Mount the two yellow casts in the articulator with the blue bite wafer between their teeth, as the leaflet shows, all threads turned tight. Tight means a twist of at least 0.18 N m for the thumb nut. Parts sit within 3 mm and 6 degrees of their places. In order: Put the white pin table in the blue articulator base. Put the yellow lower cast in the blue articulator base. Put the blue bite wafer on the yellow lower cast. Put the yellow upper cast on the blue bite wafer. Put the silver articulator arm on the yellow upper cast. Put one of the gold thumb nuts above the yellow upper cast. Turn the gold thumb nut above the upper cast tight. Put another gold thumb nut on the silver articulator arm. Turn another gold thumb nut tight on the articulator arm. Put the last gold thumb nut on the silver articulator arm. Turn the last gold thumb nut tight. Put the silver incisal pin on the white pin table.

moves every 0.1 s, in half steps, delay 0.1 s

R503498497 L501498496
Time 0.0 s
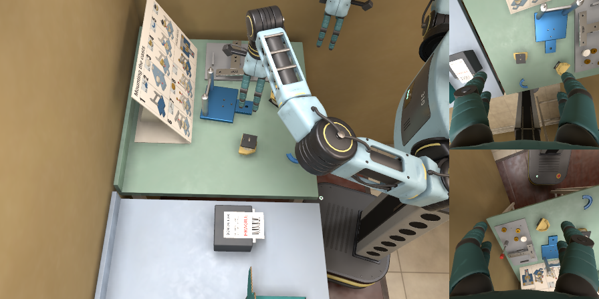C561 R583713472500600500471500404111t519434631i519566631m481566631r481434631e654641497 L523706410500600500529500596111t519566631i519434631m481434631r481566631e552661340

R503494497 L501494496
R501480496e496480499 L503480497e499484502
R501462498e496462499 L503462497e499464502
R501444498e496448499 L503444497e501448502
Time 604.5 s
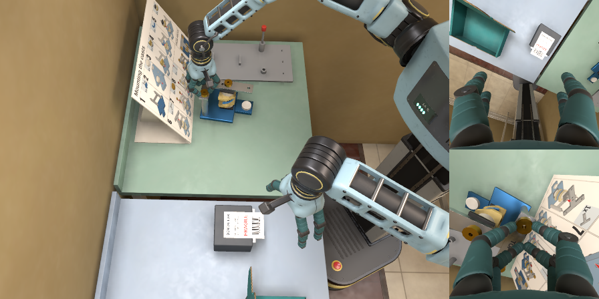C561 R486748441500600500406500465021t518482631i519519632m481506627r481493627e547646447 L539688317500600500456500590111t519566631i519434631m481434631r481566631e607643284

R501498498502484501500t500495499i500505499m500505500r500495500
R501498498502482501500t500494500i500505499m500512502r500489502
R501498498500482500500t500496500i500503500m500513503r500488503
Rt500499500i500501500m500511503r500489503
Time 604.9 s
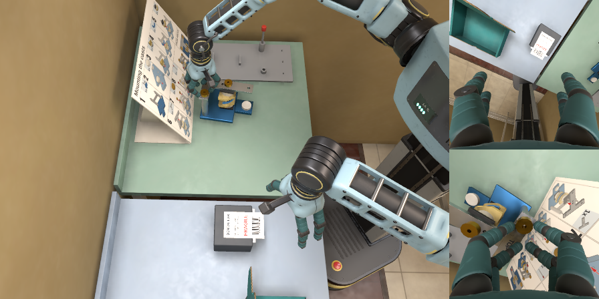C561 R486748441500600500409500458029t518477631i519523631m481511628r481488628e547646447 L539688317500600500456500590111t519566631i519434631m481434631r481566631e607643284

R502498499500494500500m500508502
Rr500496501
hold
hold
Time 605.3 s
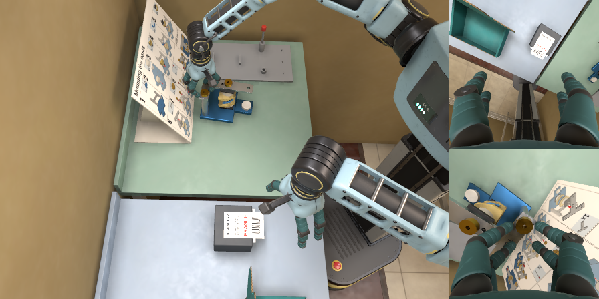C561 R485749441500600500412500453032t518476631i519525631m481523631r481478631e547647447 L538688317500600500456500590111t519566631i519434631m481434631r481566631e607643284

R504496499500502500500t500509500i500495500m500496500r500504500
R504496499500506500500
R506496500500516500500t500504500i500495500
R506498500499524502500t500498500i500495500m500496500r500504500
R506498500499522502500t500498500i500500499m500496501r500504501
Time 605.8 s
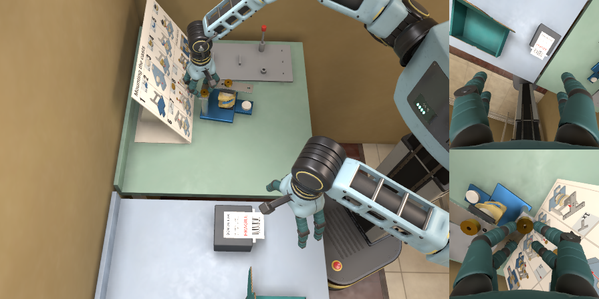C561 R486748441500600500410500456023t518482631i519521631m481520631r481481631e547646447 L539688317500600500456500590111t519566631i519434631m481434631r481566631e607643284

R506498500500514500500
Rt500503499i500496498m500498499r500502499
Rt500508498i500488497m500492497r500507497
Rt500512496i500482495m500487494r500513494
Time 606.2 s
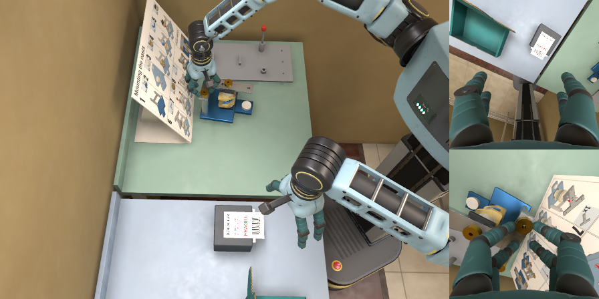C561 R486748441500600500406500466023t518481631i519520630m481516631r481485631e547646446 L538688317500600500456500590111t519566631i519434631m481434631r481566631e607643284

Rt500511496i500482494m500487494r500513494
Rt500511496i500482494r500510496
Rm500495498r500505498
hold
Rt500508498i500486496m500497499r500503499
R504498499500498500500t500503499i500495498m500499499r500501499
R502498499500496500500t500499500i500501500m500501500r500499500
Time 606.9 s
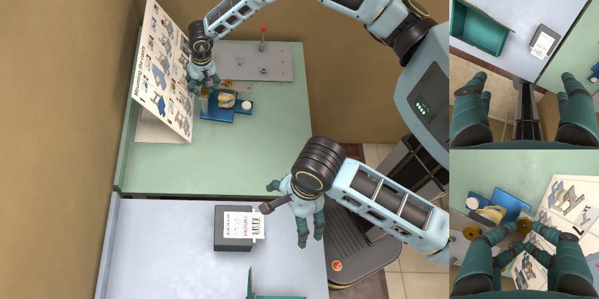C561 R486748441500600500406500466020t518482631i519519631m481507627r481494627e547646446 L538688317500600500456500590111t519566631i519434631m481434631r481566631e608643284

R502498499500490500500t500497500i500503500m500503500r500497500
R501498498500484500500t500495500i500505500m500505500r500495500
R501498498500480500500t500494500i500505500m500511502r500489502
R501498498500480500500t500497500m500512503r500488503
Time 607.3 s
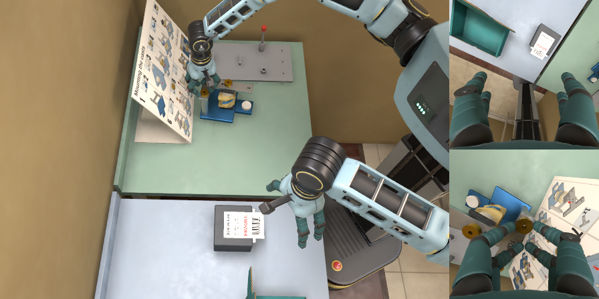C561 R486748441500600500408500460027t518478631i519522631m481510627r481490627e547646447 L539688317500600500456500590111t519566631i519434631m481434631r481566631e607643284

Ri500501500m500511503r500489503
Rr500492502
R502496499501498502500i500499500m500505501
Rm500503501r500497501
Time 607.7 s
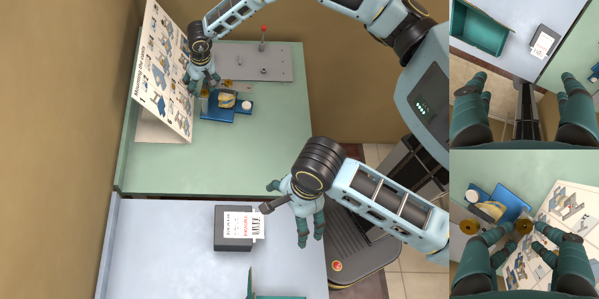C561 R486748441500600500412500453032t518476631i519525631m481521630r481479630e547647447 L539688317500600500456500590111t519566631i519434631m481434631r481566631e607643284

hold
R504498499500500500500
hold
Rt500504500i500495500m500495500r500504500
R504498499500502500500
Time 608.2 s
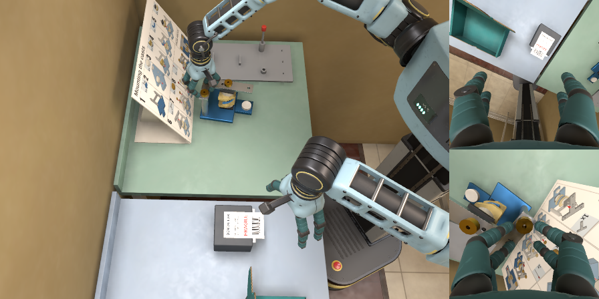C561 R485748441500600500412500453030t518477631i519523631m481523631r481477631e547646447 L539688317500600500456500590111t519566631i519434631m481434631r481566631e607643284

R504500499500508500500t500504500i500495500r500505500
R506500500500516500500t500504500i500495500m500495500r500504500
R508498500500524500500t500504500i500500499m500496500r500504500
R508498500500522500500t500500501i500499499m500498500r500502500
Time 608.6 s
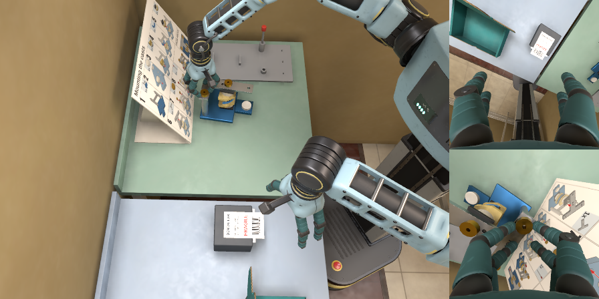C561 R486749441500600500408500460023t518481631i519520632m481517631r481482631e547646446 L539688317500600500456500590111t519566631i519434631m481434631r481566631e607643284

R506498500500514500500t500503498i500492497m500495498r500505498
Rt500507497i500485495m500490496r500510496
R504498499500502500500t500510496i500481494m500486494r500514494
Ri500483494
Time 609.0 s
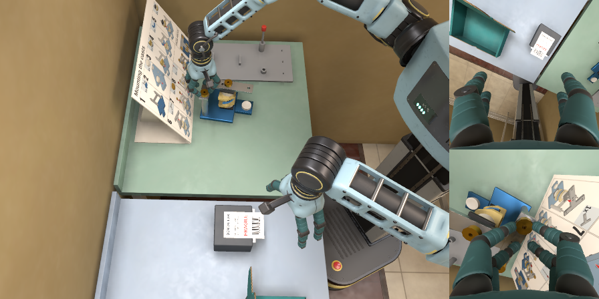C561 R486749441500600500406500466020t518482630i519518631m481509628r481490628e547646446 L538688317500600500456500590111t519566631i519434631m481434631r481566631e607643284

Rt500510497i500483494m500493497
Rr500504499
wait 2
R504496499500498500500t500505498i500491497m500498499r500502499
R502496499500496500500t500499500i500499500m500499500r500500499
R502496499500490500500t500498500i500502500m500502500r500498500
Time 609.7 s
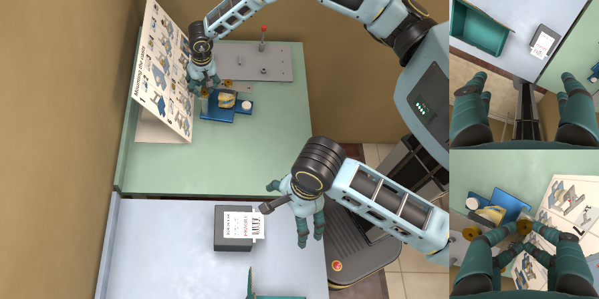C561 R486749441500600500406500466020t518482630i519519631m481506627r481493627e547646446 L538688317500600500456500590111t519566631i519434631m481434631r481566631e608643284

R502496499500484500500t500496500i500504500m500504500r500496500
R501498498500480500500t500496500i500504500m500505500r500496500
R501498498500480500500t500497500r500496500
Rt500499500m500507501r500493501
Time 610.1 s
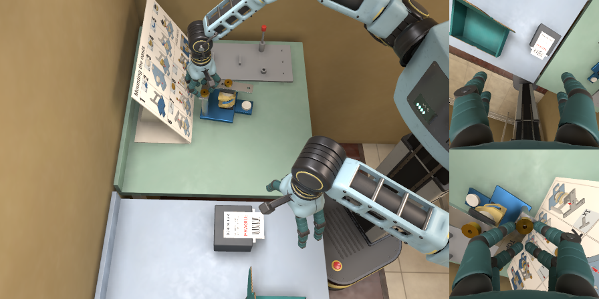C561 R486748441500600500409500458027t518478630i519522631m481509627r481490627e547646446 L539688317500600500456500590111t519566631i519434631m481434631r481566631e608643284

Rm500509503r500491503
Rt500499500m500510503r500491503
Rm500508503r500492503
Rm500506502
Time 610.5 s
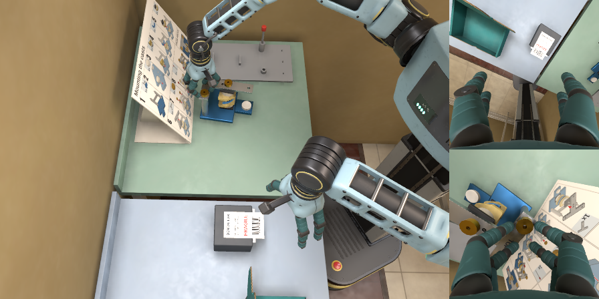C561 R486749441500600500412500453030t518477631i519524631m481518629r481482629e547647447 L538688317500600500456500590111t519566631i519434631m481434631r481566631e607643284

hold
Rr500498501
Rt500505500i500495500m500496500r500504500
R504498499499502502500t500509500
R504496499499506502500t500504500i500495500m500495500r500505500
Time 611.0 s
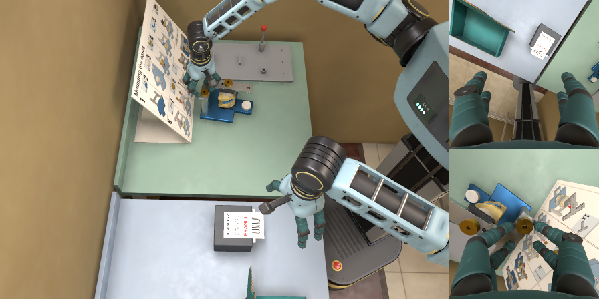C561 R486749441500600500411500454027t518478631i519522631m481522631r481479631e547647447 L539688317500600500456500590111t519566631i519434631m481434631r481566631e607643284

R506496500500516500500i500499500m500495500r500505500
R506498500502524501500t500498500m500496500r500505500
R506498500502522501500t500504499i500494498m500497499r500503499
R506498500500514500500t500508498i500488496m500492497r500508497
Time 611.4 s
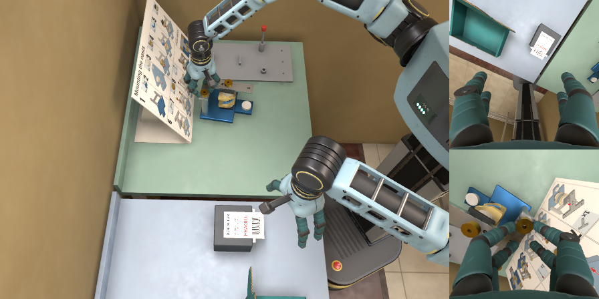C561 R486748441500600500407500462024t518480631i519521631m481516631r481484631e547646446 L539688317500600500456500590111t519566631i519434631m481434631r481566631e607643284

Rt500512496i500482493m500487494r500513494
Rm500488495
Rt500511496i500482493m500491496r500509496
Ri500482494
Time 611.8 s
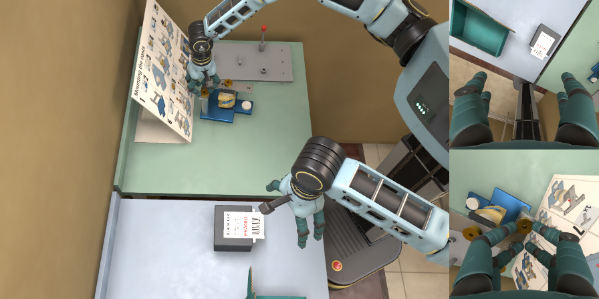C561 R486749441500600500406500466020t518483630i519519631m481507627r481493627e547646446 L538688317500600500456500590111t519566631i519434631m481434631r481566631e607643284

Rm500496499
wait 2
Rt500505498i500491497m500498499r500502499
R502496499500496500500t500501500i500500499m500500499r500500499
R502496499500490500500t500498500i500502500m500502500r500498500
R501498498500482500500t500496500i500504500m500504500r500496500
R501498498500480500500t500494500i500505500m500510502r500490502
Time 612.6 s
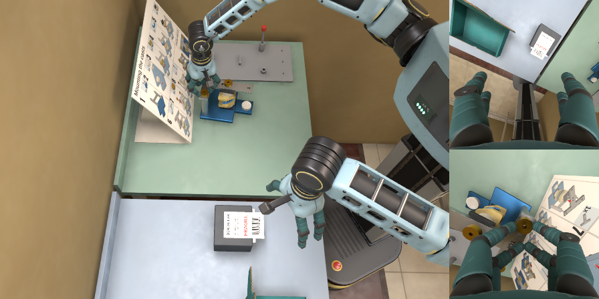C561 R486748441500600500407500463023t518481631i519521631m481508627r481492627e547646446 L539688317500600500456500590111t519566631i519434631m481434631r481566631e607643284

R501498498500480500500t500494500m500512503r500488503
Rt500498500i500501500m500511503r500488503
Rm500508502
Rm500505502r500494502
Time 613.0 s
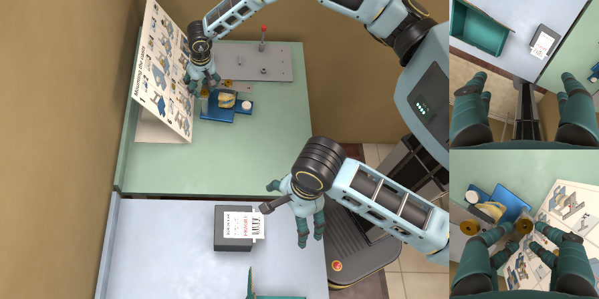C561 R486748441500600500411500454032t518476631i519524631m481519630r481481630e547647447 L538688317500600500456500590111t519566631i519434631m481434631r481566631e607643284

Rm500504501
hold
hold
R504498499499502502500t500509500i500495500m500495500r500505500
R504498499499506502500m500495500
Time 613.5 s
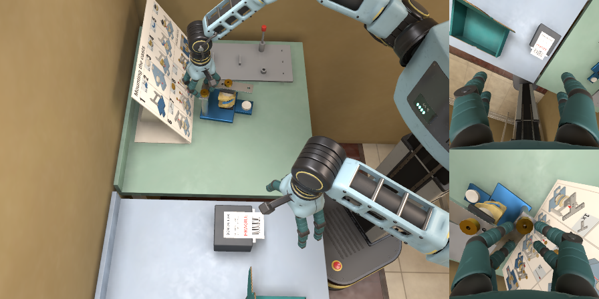C561 R486748441500600500411500454031t518476631i519524631m481523631r481477631e547647447 L539688317500600500456500590111t519566631i519434631m481434631r481566631e607643284

R506498500500516500500t500504500i500495500m500495500
R506498500500524500500t500498500i500499500m500495500r500505500
R506498500502522501500t500501500i500498500m500499500r500501500
R506498500500516500500t500506499i500492498m500494498r500506498
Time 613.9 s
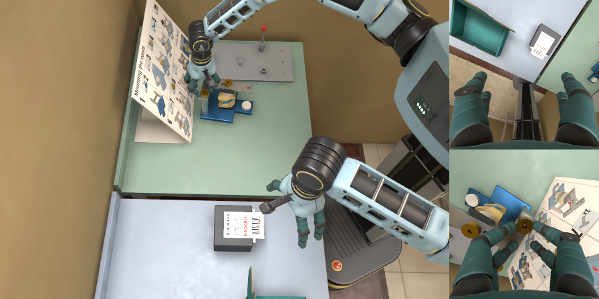C561 R486748441500600500407500462024t518480631i519521632m481518631r481483631e547646446 L539688317500600500456500590111t519566631i519434631m481434631r481566631e607643284

Rt500511497i500485495m500488495r500511495
Rt500512496i500483493m500485494r500514494
hold
Rt500512496i500482493r500507497
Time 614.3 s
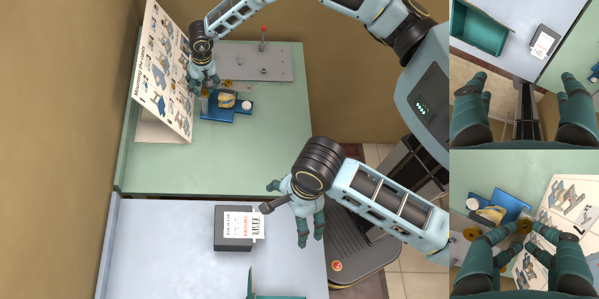C561 R486749442500600500406500467019t518483631i519519631m481506627r481493627e547646446 L538688317500600500456500590111t519566631i519434631m481434631r481566631e607643284

Rr500505499
hold
R502496499
Rt500509497i500487496m500497499r500503499
R502496499502498501500t500503499i500495499m500499500r500501499
R502496499502494501500t500499500i500501500m500501500r500499500
R501496498500488500500t500497500i500503500m500503500r500497500
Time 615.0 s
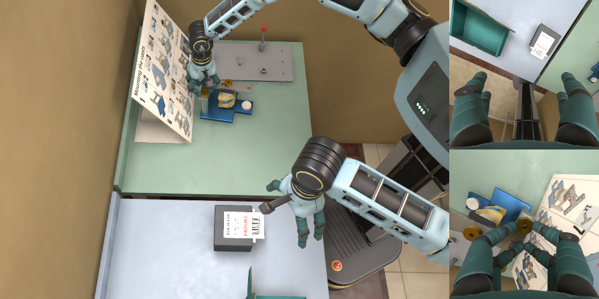C561 R486748442500600500406500466021t518483631i519520631m481507627r481493627e547646446 L539688317500600500456500590111t519566631i519434631m481434631r481566631e607643284

R501498498500484500500t500495500i500505500m500505500r500495500
R501498498500482500500t500494500i500506500m500511502r500489502
R502498499500482500500i500503500m500512503r500488503
Rt500498500i500500499m500511503r500489503
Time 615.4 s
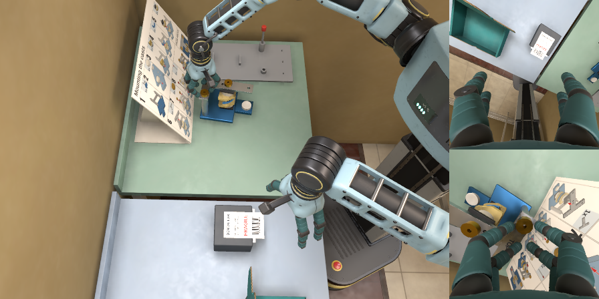C561 R486748441500600500409500458031t518477631i519525631m481513628r481487628e547646446 L538688317500600500456500590111t519566631i519434631m481434631r481566631e607643284

R502498499i500499500m500508502r500492502
R502498499499498502500i500499500
hold
hold
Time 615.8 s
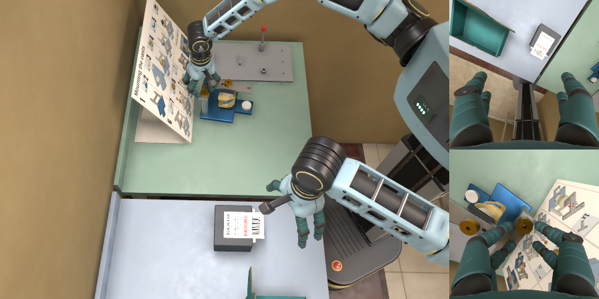C561 R485748441500600500411500454032t518476631i519524631m481523631r481477631e547646446 L539688317500600500456500590111t519566631i519434631m481434631r481566631e607643284

hold
R504498499500502500500t500505500i500495500m500496500r500504500e499508504
R506498500500508500500
R506498500500516500500t500505500i500495500r500504500
R506496500500524500500t500505500i500495500m500496501r500504501
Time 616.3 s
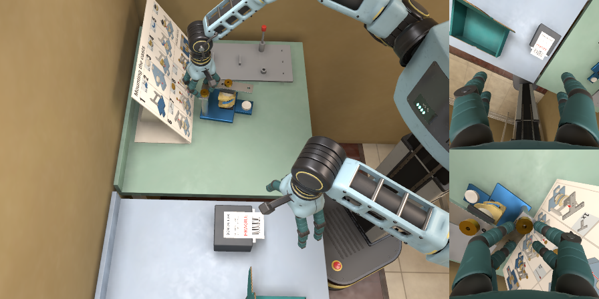C561 R486749441500600500410500456025t518480631i519521631m481520631r481480631e547646447 L539688317500600500456500590111t519566631i519434631m481434631r481566631e607643284

R506496500500522500500t500505500i500499500m500496501r500504501
R506496500500514500500t500500499m500496500r500504500
Rt500503499i500494498m500497499r500504499
R502498499500502500500t500507497i500486495m500492496r500509496
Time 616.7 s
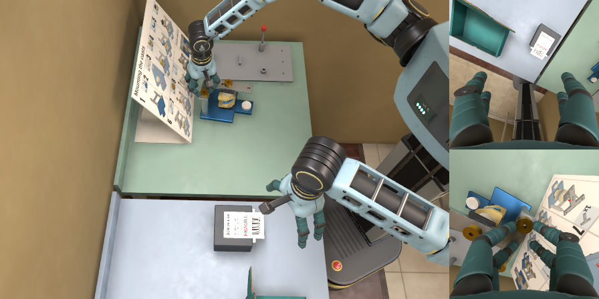C561 R486748442500600500406500467023t518481631i519521632m481516631r481484631e547646447 L539688317500600500456500590111t519566631i519434631m481434631r481566631e607643284

Rt500511496i500481493m500487494r500514494
Rt500511496
Rt500512496i500482493m500491496
Rm500495498
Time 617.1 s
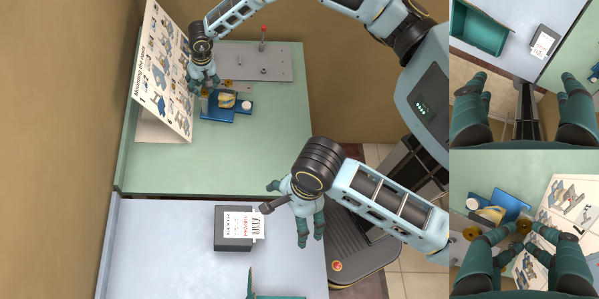C561 R486749442500600500406500467019t518482631i519518631m481507627r481494627e547646447 L538688317500600500456500590111t519566631i519434631m481434631r481566631e607643284

hold
Rt500509498i500486496m500497499r500503499
R504496499500498500500t500503500i500495499m500499500r500501500
R504496499500496500500t500499500i500501500m500501500r500499500
R502498499500490500500t500497500i500503500m500503500r500497500
R501498498500484500500t500495499i500505499m500505500r500495500
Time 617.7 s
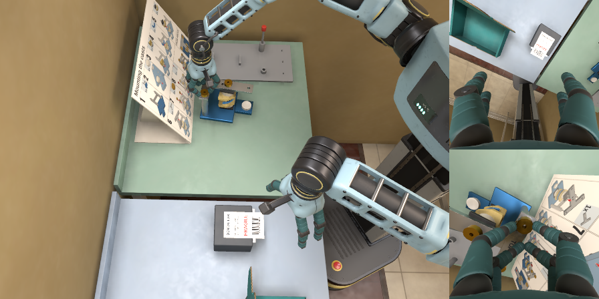C561 R486748442500600500406500466022t518481631i519520632m481508627r481493628e547646447 L539688317500600500456500590111t519566631i519434631m481434631r481566631e607643284

R501498498500480500500t500493499i500505499m500511502r500488502
R501498498502480501500t500496500i500503500m500512503r500487503
Rt500499500i500501500m500511503r500489503
Rr500493502
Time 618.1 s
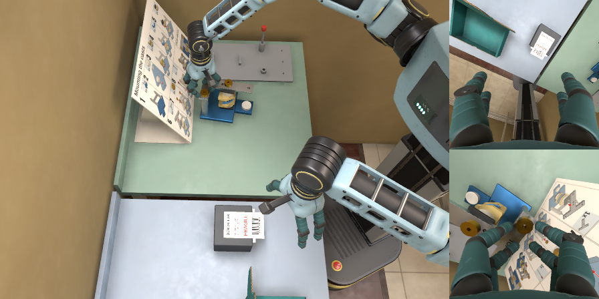C561 R486748441500600500411500455033t518475631i519525631m481519630r481481630e547647447 L539688317500600500456500590111t519566631i519434631m481434631r481566631e607643284

R502498499500498500500i500499500m500504501r500496501
Rr500497501
R504498499
Rm500501500
R504496499r500499500
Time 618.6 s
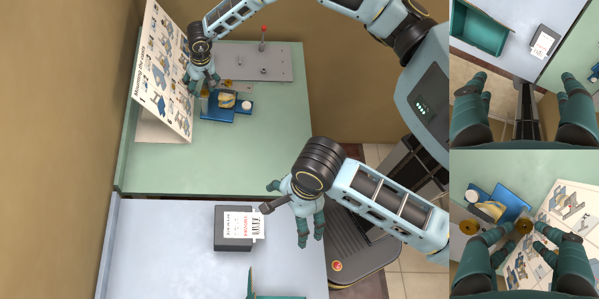C561 R486749441500600500411500454031t518476631i519524631m481523631r481477631e547647447 L539688317500600500456500590111t519566631i519434631m481434631r481566631e607643284

Rt500505501i500495500m500496501r500506500
R504496499499502502500t500509501
R504496499499508502500t500505500i500495500m500496500
R506496500500516500500t500505500i500499500m500495500r500506500
R506498500500524500500t500504499i500496499m500496499r500504499
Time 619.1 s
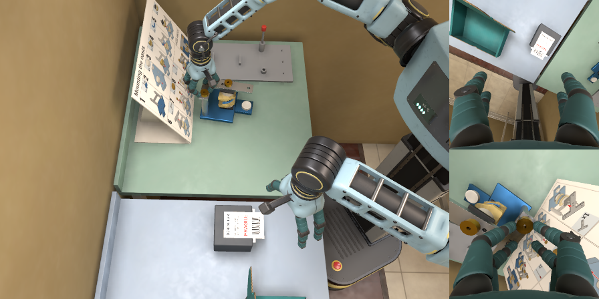C561 R486748441500600500410500456023t518481632i519521631m481519631r481482631e547646447 L539688317500600500456500590111t519566631i519434631m481434631r481566631e607643284

R506498500500520500500t500508497i500489497m500490497r500509497
Rt500511495i500483494m500486494r500513494
Rt500512495i500483493m500487494r500513494
Rt500512496i500482494m500490496r500510496
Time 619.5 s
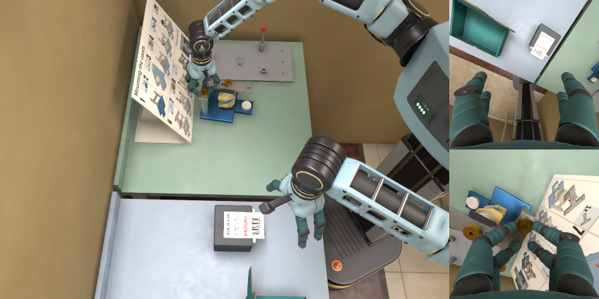C561 R486748442500600500406500466020t518483631i519519631m481509628r481492628e547646446 L539688317500600500456500590111t519566631i519434631m481434631r481566631e607643284

hold
Ri500483494r500505498
Rm500495498
Rt500509497i500487495m500496498r500504498
R502496499500498500500t500503499i500495499m500499500r500501500
R502496499500496500500t500499500i500501500m500501500r500499500
R501496498500490500500t500497500i500503500m500503500r500497500
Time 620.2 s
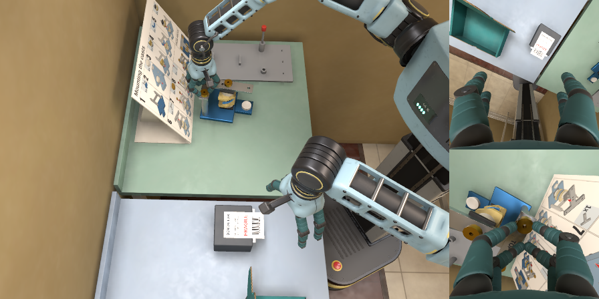C561 R486748442500600500406500465021t518482631i519520631m481507627r481494628e547646446 L539688317500600500456500590111t519566631i519434631m481434631r481566631e607643284

R501498498500484500500t500495500i500505500m500505500r500495500
R501498498500480500500t500494500i500507500m500511502r500488502
R502498499500480500500i500503500m500512503r500487503
R502498499t500498500i500500499m500511503r500488503
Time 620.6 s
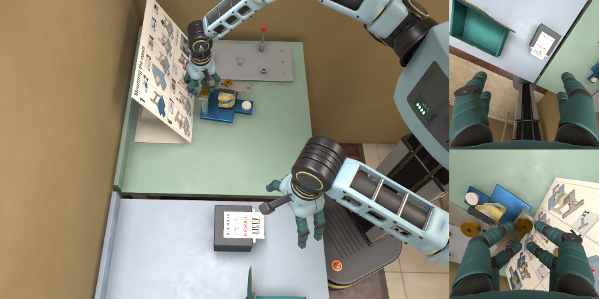C561 R486748441500600500410500457032t518477631i519525631m481514628r481487628e547646447 L539688317500600500456500590111t519566631i519434631m481434631r481566631e607643284

Ri500498500
Rt500501500m500504501
hold
Rm500502501
Rr500499501
Rm500501500r500499500
Rt500506500i500494500m500495500r500505500
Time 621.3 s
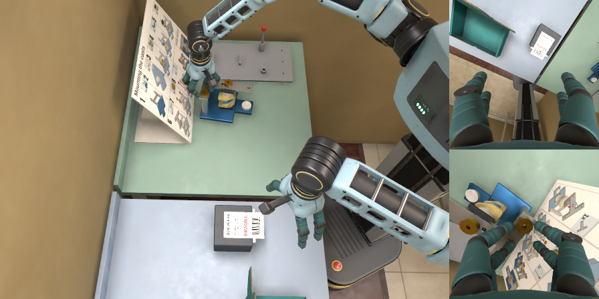C561 R485748441500600500412500453031t518476631i519524631m481524631r481477631e547647447 L539688317500600500456500590111t519566631i519434631m481434631r481566631e607643284

R504498499500502500500m500494500
R504498499500506500500t500506500i500494500
R506498500500516500500t500501500i500499500m500495500r500505500
R508498500500524500500t500503499i500495498m500497499r500502499
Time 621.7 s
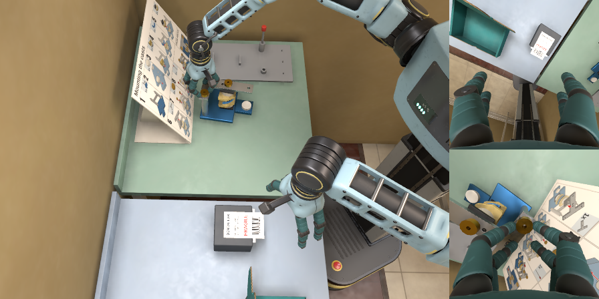C561 R486748441500600500410500456023t518481632i519520632m481518631r481482631e547647447 L539688317500600500456500590111t519566631i519434631m481434631r481566631e607643284

R508498500500522500500t500507497i500489496m500492497r500508497
R506498500502514501500t500511496i500483494m500487495r500513495
Rt500512496i500482493m500486494r500513495
Ri500482493r500510496
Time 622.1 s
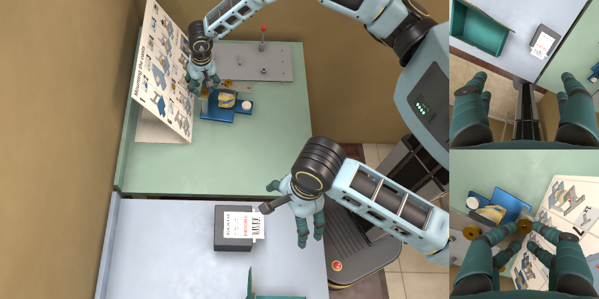C561 R486748441500600500406500466020t518483631i519519631m481507627r481493627e547646446 L538688317500600500456500590111t519566631i519434631m481434631r481566631e607643284

hold
Ri500482493m500496498
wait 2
Rt500506498i500491497m500498499r500502499
R502498499499496502500t500501500i500501500m500499500r500499500
R502498499499490502500t500498500i500502500m500502500r500498500
R501498498500482500500t500496500i500504500m500504500r500496500
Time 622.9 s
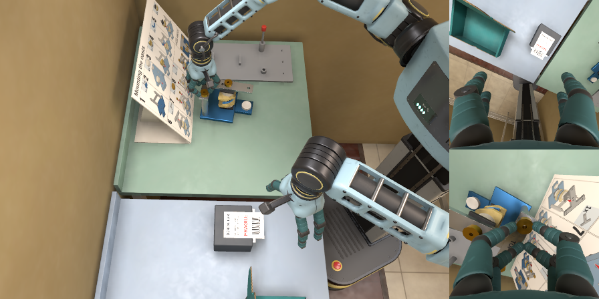C561 R486748441500600500407500464022t518482631i519520631m481507627r481493627e547646446 L539688317500600500456500590111t519566631i519434631m481434631r481566631e607643284

R501498498500480500500t500494500i500505500m500510502r500491502
R501498498500480500500t500494500i500505500m500512503r500488503
Rt500497500i500501500m500512503r500489503
Rm500509502r500491502
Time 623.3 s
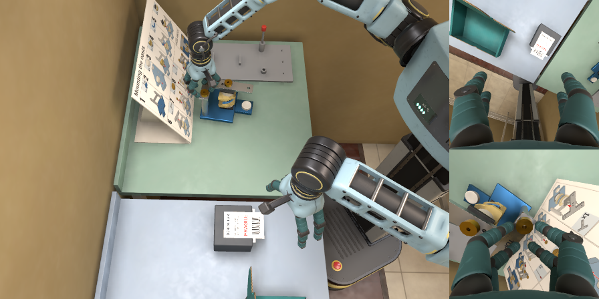C561 R486749441500600500411500453033t518475631i519525631m481517629r481482629e547646447 L538688317500600500456500590111t519566631i519434631m481434631r481566631e607643284

hold
Rm500504501
Rr500498501
R502498499
hold
Rt501505500i500494500m500496500r500505500
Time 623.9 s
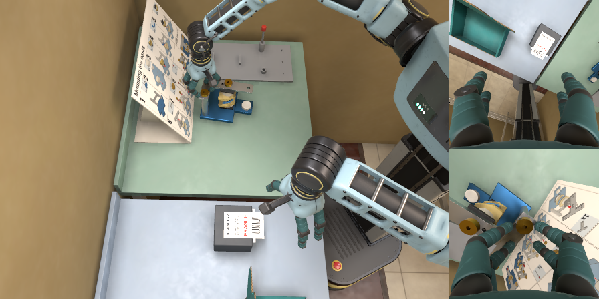C561 R486748441500600500412500453032t518476631i519524631m481523631r481476631e547646447 L539688317500600500456500590111t519566631i519434631m481434631r481566631e607643284

R504496499500502500500
R504496499500506500500t500505500m500495500r500505500
R506498500500516500500t500505500i500499500m500496500r500505500
R508498502500524500500t500505500m500496500r500505500
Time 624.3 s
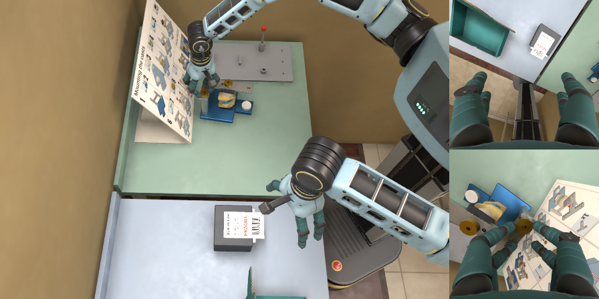C561 R486748441500600500411500455024t519480631i519520632m481519631r481481631e547646447 L538688317500600500456500590111t519566631i519434631m481434631r481566631e607643284

R508498502500522500500t500499500m500496500
R504498499500516500500t500503498i500491497m500495498r500505498
R502498499t500507497i500484495m500490496r500510496
Rt500511496i500481493m500487494r500513494
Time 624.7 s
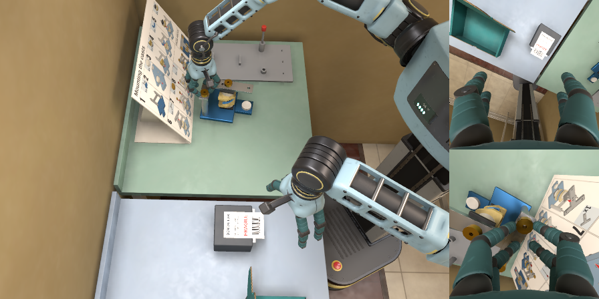C561 R486748441500600500406500466022t519481631i519520631m481515630r481486630e547646446 L539688317500600500456500590111t519566631i519434631m481434631r481566631e607643284

Rt500511496i500483494
Rt500512496m500493497r500507497
hold
Ri500483494
hold
Rt500508498i500487496m500497499r500503499
